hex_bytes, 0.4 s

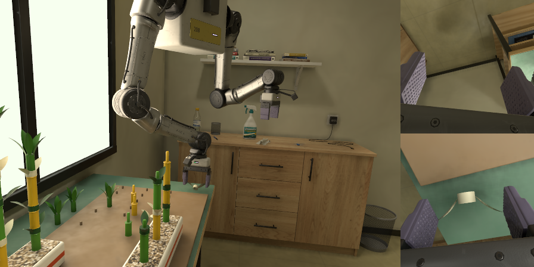R 2 399 1064, -3 99 -13, -97 0 22, 82. L 322 132 1241, 0 100 0, -60 0 -80, 94. Base. Camera 441, 1 18 98, 100 -4 0

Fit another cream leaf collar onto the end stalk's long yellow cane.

80D7FB8257FD4757FD28D800800800800800800000800800800
